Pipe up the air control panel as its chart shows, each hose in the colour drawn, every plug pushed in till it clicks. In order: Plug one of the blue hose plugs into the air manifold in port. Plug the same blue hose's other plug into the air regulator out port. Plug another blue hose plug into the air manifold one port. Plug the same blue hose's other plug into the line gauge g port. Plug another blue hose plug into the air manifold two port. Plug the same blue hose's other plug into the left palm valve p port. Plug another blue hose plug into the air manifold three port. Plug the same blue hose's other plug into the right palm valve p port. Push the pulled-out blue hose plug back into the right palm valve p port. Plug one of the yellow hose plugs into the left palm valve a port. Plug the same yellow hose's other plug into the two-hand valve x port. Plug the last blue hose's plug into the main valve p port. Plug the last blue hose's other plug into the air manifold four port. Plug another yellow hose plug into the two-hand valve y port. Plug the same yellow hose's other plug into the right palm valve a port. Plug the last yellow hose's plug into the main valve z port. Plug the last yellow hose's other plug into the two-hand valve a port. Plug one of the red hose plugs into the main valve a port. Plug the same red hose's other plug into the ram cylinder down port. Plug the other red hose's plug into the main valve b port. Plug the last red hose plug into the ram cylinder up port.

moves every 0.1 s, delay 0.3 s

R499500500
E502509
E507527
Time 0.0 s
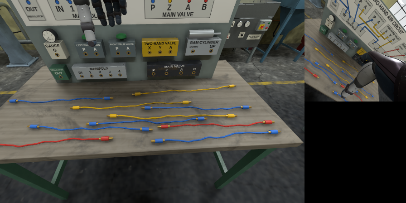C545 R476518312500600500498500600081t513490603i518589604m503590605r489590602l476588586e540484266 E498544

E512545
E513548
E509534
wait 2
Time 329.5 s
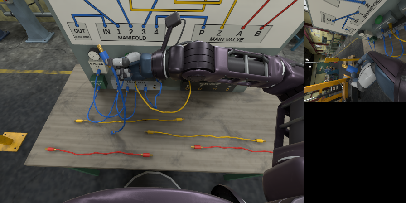C556 R473553311405482473468565569003t514528590i515550591m505538553r491537547l481536543e586559296 E502556

R548527507488510499500
R546529506489509499500
R545531506488509498500
R544533506488509498500t504522486i505479486
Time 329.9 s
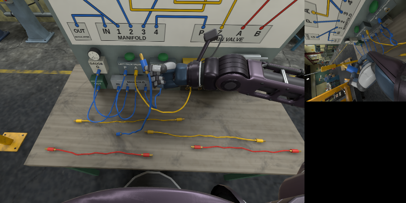C556 R494562315403479489477577560003t514528590i516550591m505538553r491537547l481536543e602558278 E502556

R543535505488509499500t503520488i504481488
R542537505488509499500t503520487i504481487
R540539506488509499500
R537539507488509498500t503516491i503485491m500500499r500500499
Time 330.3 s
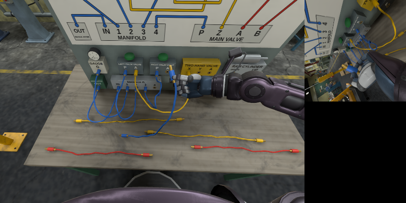C556 R512574318402480505485586549003t514528590i515550591m505538553r491537547l481536543e610559261 E502556

R535541509488509498500t502514493i502487492
R534543510488509499500t503516491i503484490
R531544511488509499500t502514493i501486492
R528545513488510498500t503517491i501484490m500500501
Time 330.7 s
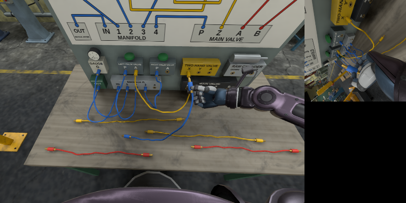C556 R529590321403483520491593535003t514528590i515550592m505538552r491537547l481536543e612560251 E502556

R524546515488510498500t504519489i503482488
R519547517488510499500t504521486i503481486
R514546519488509499500t505523485i505479485e492515519
R509545522488509498500t504524484i505478484e489517524
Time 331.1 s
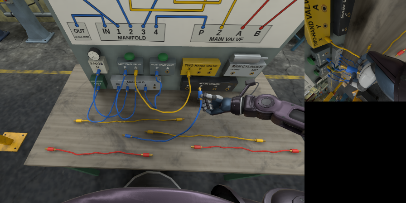C556 R542607326407489534496598520004t514528590i516550592m505538552r491537546l481536543e612563251 E502556

R505542525488509498500e487517526
R497539526488509498500
R491534529489508499500
R486528531491507499500
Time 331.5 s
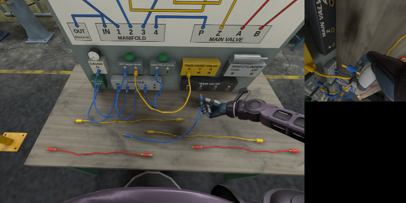C556 R549626334412497547498600504003t515528590i515549591m505538553r491537546l481536543e609570258 E502556

R485522531493506499500
R485515531495505498500
R487510527497503499500
R492504517498502499500
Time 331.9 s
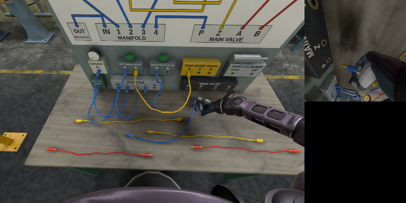C556 R547641345417505556499599490003t515528590i515550591m505538553r491537546l481536543e601578270 E502556

R496501506
Rt503522486i504479485
R499499499t503518490i504483489m500500499l500500499
Rt502513493i502487492r500500499
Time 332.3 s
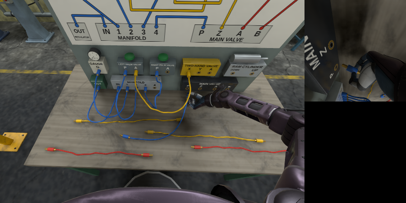C556 R543646356420509559499599485003t515528590i515550591m505538553r491537546l481536543e594582279 E502556

Rt502511494i502489494
hold
Rr500500501l501500501
hold
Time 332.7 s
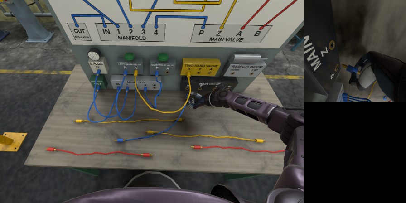C556 R543646357420509559500599484003t514528590i516550591m505538552r491537546l481536542e593581280 E502556

hold
R496498501
R492496504
R493496506
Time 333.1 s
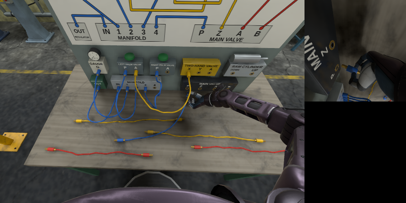C556 R543646357420509559500599484004t514527590i516550592m505538552r491537547l482536543e593581280 E502556

R496498507
R499499507
R500499507
hold
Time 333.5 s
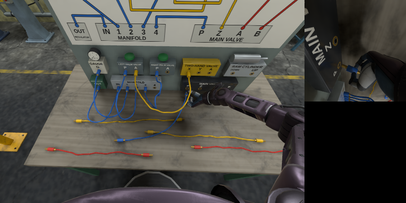C556 R541645358420509559500599484004t514527590i516550592m505538552r491537547l482536543e593581281 E502556

hold
Rt502514493i502486492m500500501
Rt503516492i503484490
Rt502514493i502486492
